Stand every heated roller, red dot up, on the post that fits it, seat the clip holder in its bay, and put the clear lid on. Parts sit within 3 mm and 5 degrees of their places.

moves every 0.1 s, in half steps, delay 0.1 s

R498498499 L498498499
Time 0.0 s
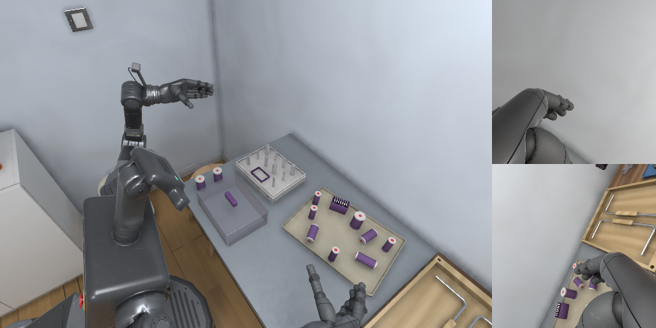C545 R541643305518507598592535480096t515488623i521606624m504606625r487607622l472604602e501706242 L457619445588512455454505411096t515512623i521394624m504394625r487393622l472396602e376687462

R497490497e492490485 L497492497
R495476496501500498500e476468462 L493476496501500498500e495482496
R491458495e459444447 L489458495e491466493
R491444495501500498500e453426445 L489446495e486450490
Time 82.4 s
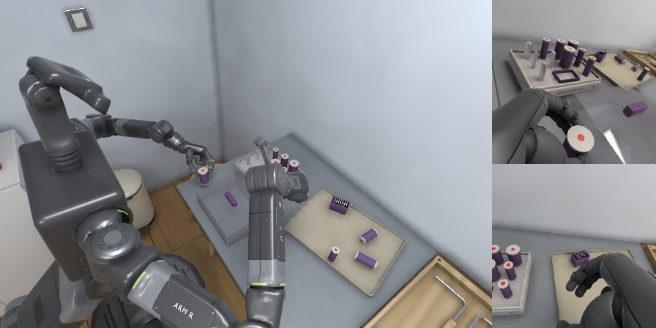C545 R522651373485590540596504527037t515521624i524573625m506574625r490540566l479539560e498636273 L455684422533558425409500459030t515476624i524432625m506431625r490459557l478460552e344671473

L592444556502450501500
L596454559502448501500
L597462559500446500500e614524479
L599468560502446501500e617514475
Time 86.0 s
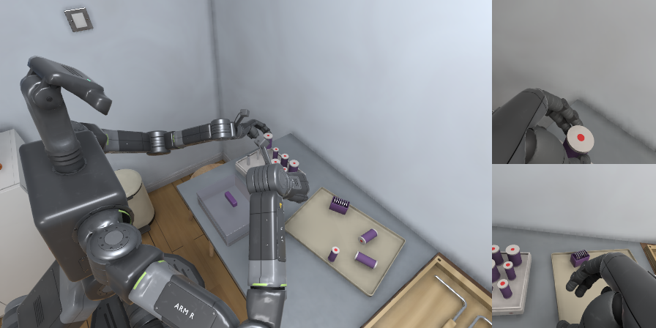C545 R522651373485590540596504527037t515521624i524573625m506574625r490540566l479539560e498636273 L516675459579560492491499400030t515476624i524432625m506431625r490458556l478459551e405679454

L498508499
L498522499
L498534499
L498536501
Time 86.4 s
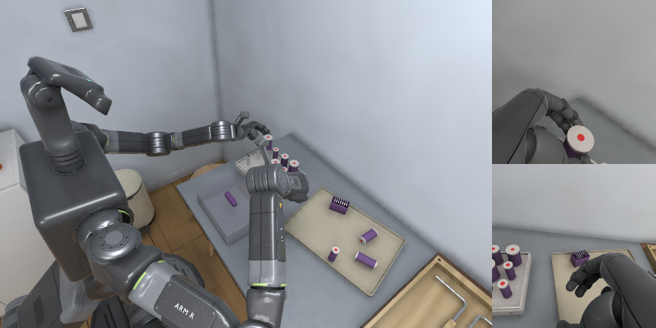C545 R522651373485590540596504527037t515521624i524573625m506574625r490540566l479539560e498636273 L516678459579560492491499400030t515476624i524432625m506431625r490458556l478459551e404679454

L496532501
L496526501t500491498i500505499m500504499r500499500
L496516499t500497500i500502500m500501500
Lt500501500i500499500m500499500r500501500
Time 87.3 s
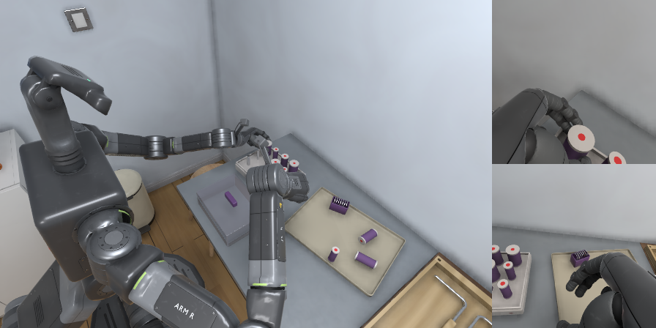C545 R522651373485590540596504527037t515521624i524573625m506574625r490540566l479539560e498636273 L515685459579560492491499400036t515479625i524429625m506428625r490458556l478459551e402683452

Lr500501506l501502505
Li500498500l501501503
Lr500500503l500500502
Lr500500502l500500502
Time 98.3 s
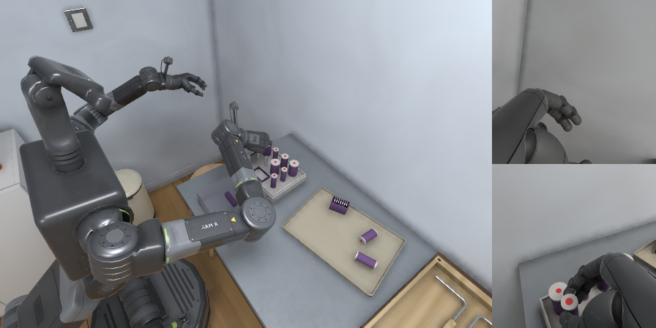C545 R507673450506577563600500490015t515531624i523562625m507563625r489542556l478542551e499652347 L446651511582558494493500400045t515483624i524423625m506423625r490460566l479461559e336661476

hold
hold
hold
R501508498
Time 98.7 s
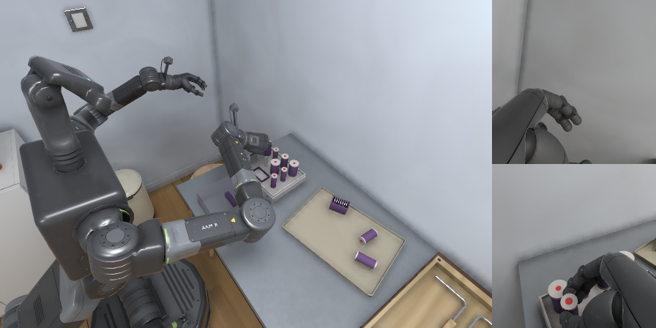C545 R506674450506577563600500490015t515532624i524562625m507563625r490543556l478542551e499653347 L446651511582557494493500400045t515483624i524423625m506423625r490460566l479461559e336661476

R499520498
R499534498
R499536498
R501534496e497512495
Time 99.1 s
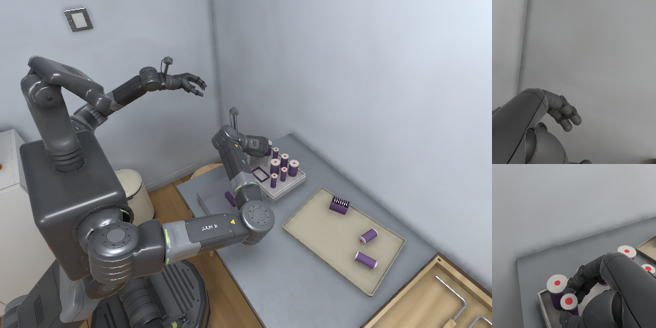C545 R506679450506577563600500490015t515532624i524562625m507563625r490543556l478542551e498655347 L446651511582558494493500400045t515483624i524423625m506423625r490460566l479461559e336661476

R499526498t501508498i499496499m499496499
R499514496t500503500i500499500m500499500
Rt500499500i500501500m500501500
R501498498t500499500i500501500
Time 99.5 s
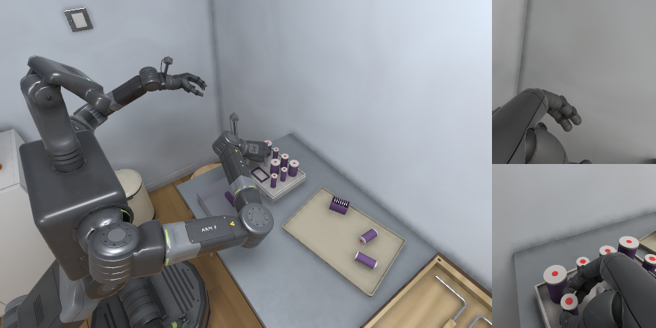C545 R506684450506577563600500490017t515531624i524562626m506563625r490543556l478542551e498657346 L446651511582557494493500400045t515483624i524423625m506423625r490460566l479461559e336661476

Rt500498500i500502500m500502500
Rt500498500i500503500m500503500
Rt500495500i500507500m500506500r500499501l500499501
Rt500495500m500504500r500500503
Rm500503500r500498506l501498505
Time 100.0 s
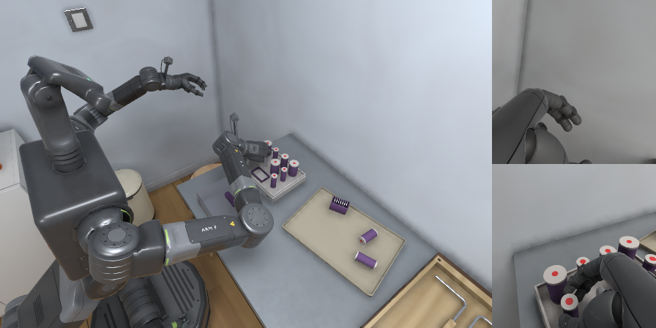C545 R506684450506577563600500490023t515528624i524566626m506567625r490543556l478542551e498658346 L446651511582558494493500400045t515483624i524423625m506423625r490460566l479461559e336661476

Ri499501500r500499504l501499503
Rr500498506l501499506
Rr500499505
Rr500499503l500499504
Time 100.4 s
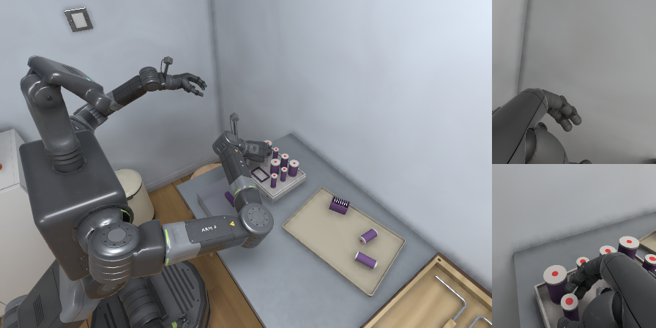C545 R506684450506577563600500490030t515524624i524570626m506570625r490541562l478540555e498658346 L446651511582557494493500400045t515483624i524423625m506423625r490460566l479461559e336661476

Rr500500502l500500502
hold
hold
R501482496
R502468494
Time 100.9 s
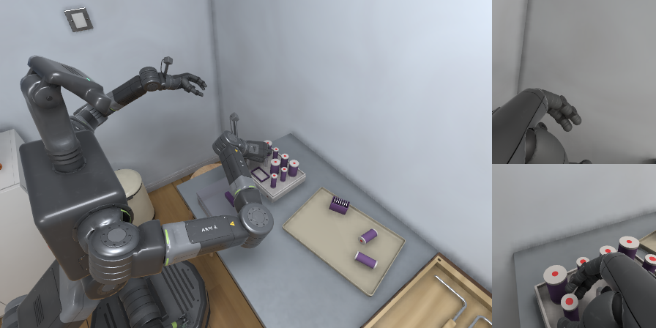C545 R506684450506577563600500490030t515524624i524570626m506570625r490540566l478539560e498658346 L446651511582557494493500400045t515483624i524423625m506423625r490460566l479461559e336661476

R508452486494496498500
R519450470489494495500
R543450446478488490500e529452463
R559464423467482484500t500497500i500502500m500503500e533448443
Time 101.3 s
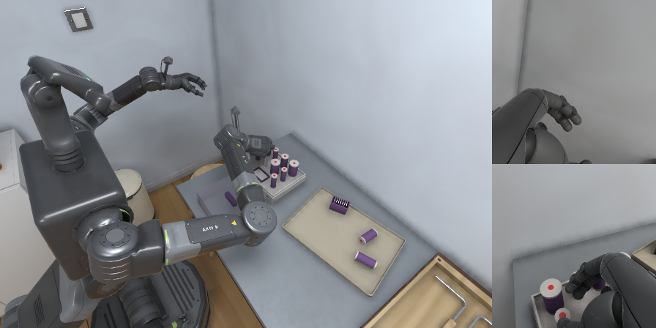C545 R509675447506580560600497493030t515524624i524570626m506570625r490540566l478539560e500653345 L446651511582557494493500400045t515483624i524423625m506423625r490460566l479461559e336661476

R573476406459478482500t500494500i500505500m500506500e533450428
R577488399458476480500i500505500e528458423
R578498395456476479500e523464421
R577502397456476479500e516468423
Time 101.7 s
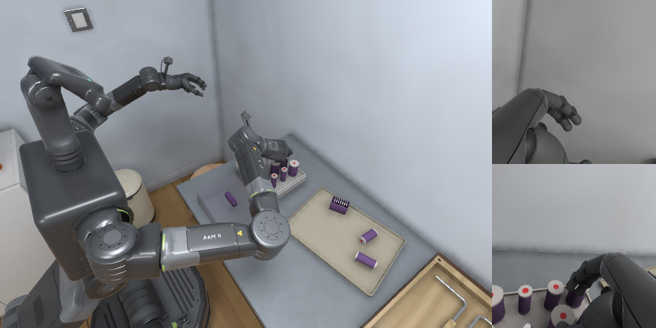C545 R524672428511592537598484511041t515519624i524574626m506575625r490540566l478539560e506644331 L446651511582558494493500400045t515483624i524423625m506423625r490460566l479461559e336661476

R577506397454476479500e510470428
R577512399456476479500e506476429
R577514399456476479500e501480430
R575518397456478479500e499484431
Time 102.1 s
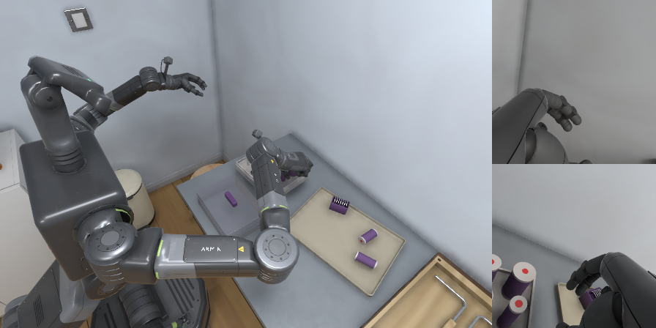C545 R540674407521597510592477533042t515518624i524575626m506576625r490540566l478539560e509638315 L446651511582557494493500400045t515483624i524423625m506423625r490460566l479461559e336661476

R575520397457478477500e496488434
R575522397457476477500e493492436
R577522397456476479500e490494439
R575524399456478479500e488496440
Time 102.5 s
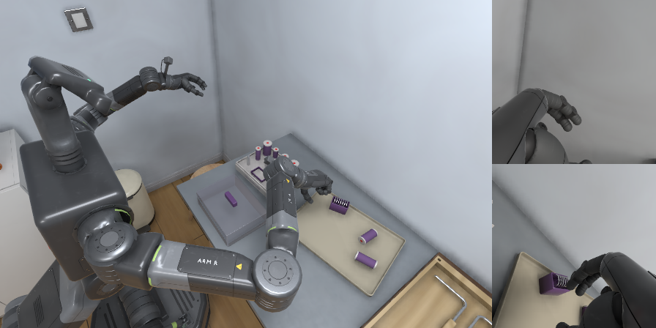C545 R555678385536592485581477554042t515518624i524575626m506576625r490540566l478539560e508635302 L446651511582557494493500400045t515483624i524423625m506423625r490460566l479461559e336661476

R575528397456478479500e488498449
R573530398458476480500e486500448
R573532396458476480500e485504450
R570534399458478480500e485506456
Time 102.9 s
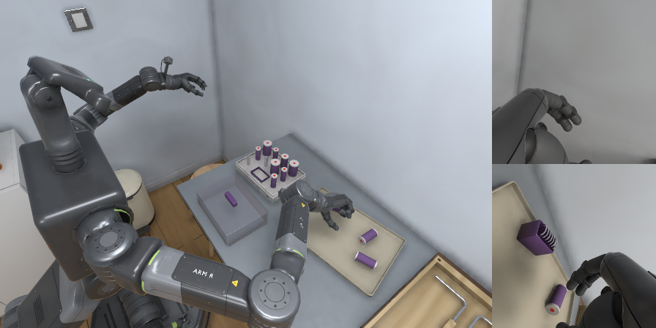C545 R571684365552579466569486571042t515518624i524575626m506576625r490540566l478539560e505635291 L446651511582558494493500400045t515483624i524423625m506423625r490460566l479461559e336661476

R563532410462480481500e487508465
R555528424468482482500e489506474
R539524445477486487500
R523518463486492492500
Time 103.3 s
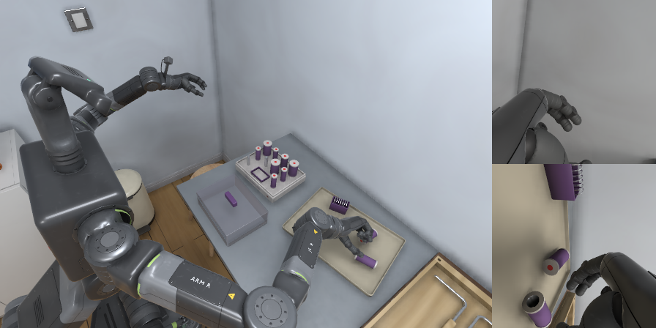C545 R584690347566561456557498582042t515518624i524575626m506576625r490540566l478539560e503636283 L446651510582558494493500400045t515483624i524423625m506423625r490460566l479461559e336661476

R509510482
hold
R500498500500500500500
hold
hold
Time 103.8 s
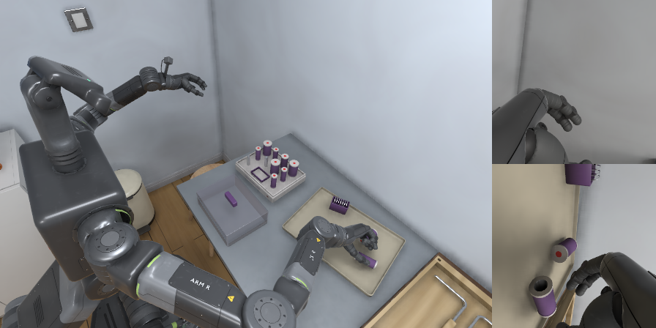C545 R587692344568558455555500583042t515518624i524575626m506576625r490540566l478539560e502637282 L446651510582558494493500400045t515483624i524423625m506423625r490460566l479461559e336661476

R496506501
R496516501
R496528501
R498534501t500503500i500497500m500498500
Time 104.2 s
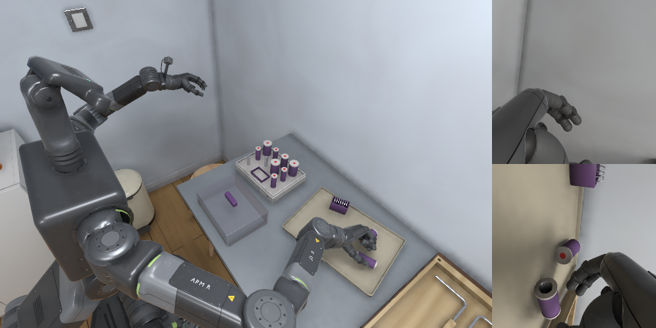C545 R586694344568558455555500583042t515518624i524575626m506576625r490540566l478539560e502638282 L446651510582558494493500400045t515483624i524423625m506423625r490460566l479461559e336661476

R498532499t500504500i500498500m500499500
R499524498t501509499i500496499m500497499r500500498l501500498
R499512498t500501500i500499500m500500501r500499500l501500500
Rm500498500
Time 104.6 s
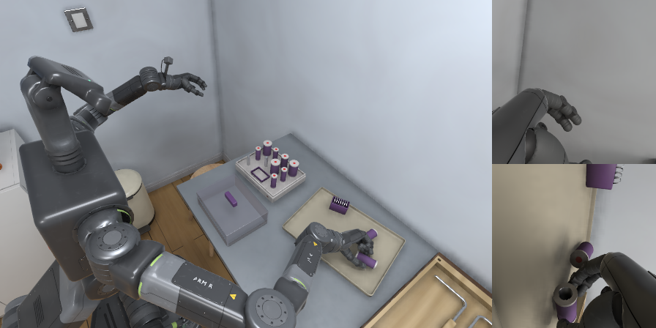C545 R586700344568558455555500583033t515524624i523572625m506574625r490540565l479539559e502640283 L446651510582558494493500400045t515483624i524423625m506423625r490460566l479461559e336661476

Rr500500501l500500501
Rt500502500i500498500m500497500
Rt500504500i500494500m500495500
Rt500505500
Rt500504500i500495500m500495500
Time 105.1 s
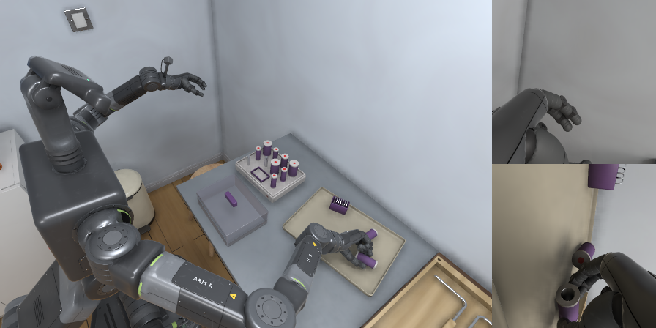C545 R586701344568558455555500583029t515525624i523569626m506570625r490540566l479539560e502641284 L446651510582558494493500400045t515483624i524423625m506423625r490460566l479461559e336661476

Rt500504500i500496500m500495500
Rt500501500i500498500m499500500
R498498499t500505499i500497499m500499499r500500499l500500499
Rt501509497i500495498m500498498r500500497l500500497
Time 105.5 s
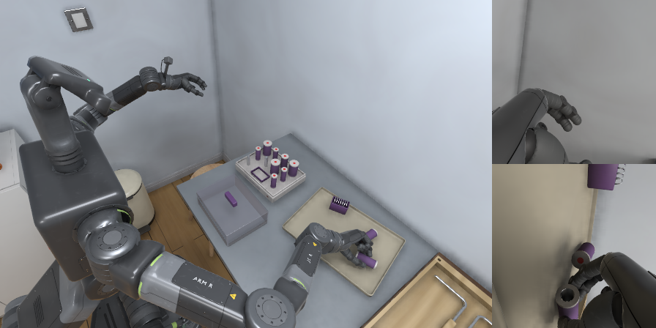C545 R586701344568558455555500583025t515526625i524566626m506566625r490540566l479539560e502641284 L446651510582558494493500400045t515483624i524423625m506423625r490460566l479461559e336661476

Rt501511497i499494498m500496499l501500497
Rt501508498m500498499r500500497
Rt501506499i499494499r500500497l501501498
Rm500498500l501500498
Rr500500497l500500498
